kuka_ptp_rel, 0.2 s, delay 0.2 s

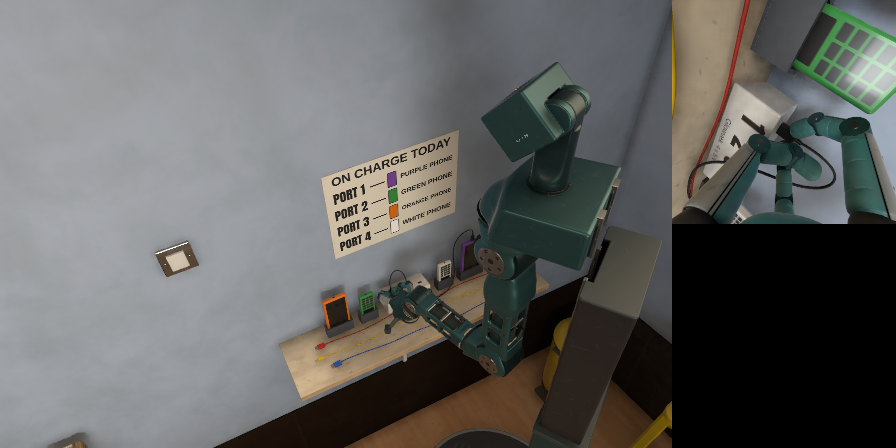R joints 15 -9 101 -7 -67 18, 470 -158 67, 78 -48 -40, 34 -22 91, 26, tips 0 30 106, 14 8 136, -16 9 137. Torso joints 817. Base. Camera -116 713 1285, 51 -57 -65, -81 -58 -12

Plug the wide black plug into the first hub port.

PTP_REL {A1 0.00, A2 -0.04, A3 0.05, A4 0.00, A5 0.00, A6 0.00}
GRIP(11.0)
